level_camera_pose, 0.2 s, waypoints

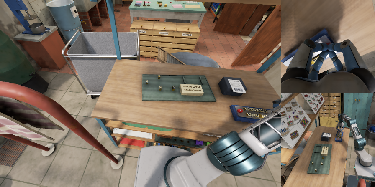R 778 591 309, 0 100 0, 4 0 -100, 6, tips 0 -13 154, 12 0 154, 0 12 154, -13 0 154. Base. Camera 650, 0 79 61, 100 0 0
R694648327500600500504500400006t500500500i500500500m500500500r500500500 B500500500

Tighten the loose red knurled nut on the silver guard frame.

R694648327500600500502500400027t500489503i512500503m500513503r489500503
